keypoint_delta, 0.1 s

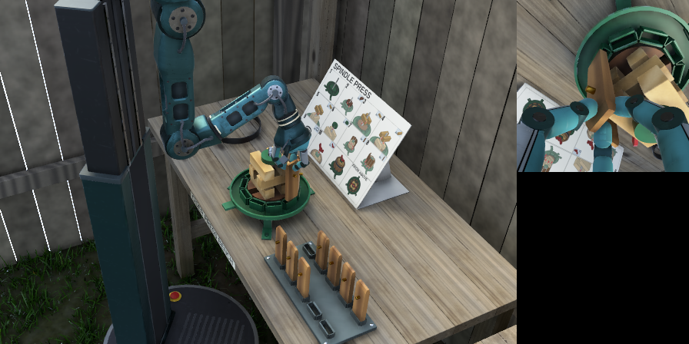R 98 1093 1396, 2 97 22, -70 -14 70, 17, tips 0 -15 153, 15 9 154, -15 9 154. Base. Camera 1302, 0 63 78, 100 -1 0

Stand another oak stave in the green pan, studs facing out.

R499501500490498515510502494t500514493i493495496m507495496 B500500500
